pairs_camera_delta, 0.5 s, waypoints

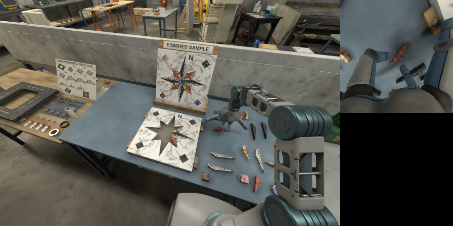R 334 82 808, -1 68 73, 19 -72 67, 34, tips 0 -26 157, 124 0 138, 0 27 157, -124 0 138. Base. Camera 693, 0 -68 -73

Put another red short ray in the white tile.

position x=+0 y=+11 z=+12 rotation rx=+0.0 ry=+0.0 rz=-0.2 grip=-7 thumb thumb_x=+0 thumb_y=+4 thumb_z=+0 index index_x=-1 index_y=+0 index_z=+1 middle middle_x=+0 middle_y=-4 middle_z=+0 ring ring_x=+0 ring_y=+0 ring_z=+0 | base forward=+0 left=+0 turn_left=+0.0
